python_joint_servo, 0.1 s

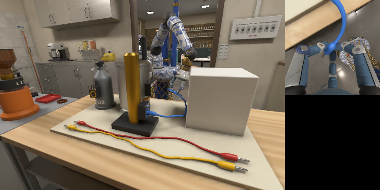R joints -39 46 8 97 -37 46 -142, 464 279 820, 22 -28 -94, -82 -57 -2, 15, tips 0 -20 146, 12 7 144, -11 7 144. Torso joints 520. Base. Camera 1319 429 1114, -85 -40 -34, -41 91 -4
arm.servo_j([-0.687, 0.803, 0.132, 1.687, -0.648, 0.811, -2.475])
arm.gripper.move(0.015)
arm.move_thumb(0.000, -0.020, 0.146)
arm.move_index(0.012, 0.007, 0.144)
arm.move_middle(-0.011, 0.007, 0.144)
torso.move(0.520)
base.move(0.000, 0.000, 0.000)

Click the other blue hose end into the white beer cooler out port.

arm.servo_j([-0.600, 0.791, 0.184, 1.613, -0.499, 0.841, -2.439])
arm.gripper.move(0.000)
arm.move_thumb(0.000, 0.005, 0.133)
arm.move_index(0.000, -0.009, 0.133)
arm.move_middle(-0.003, -0.009, 0.136)
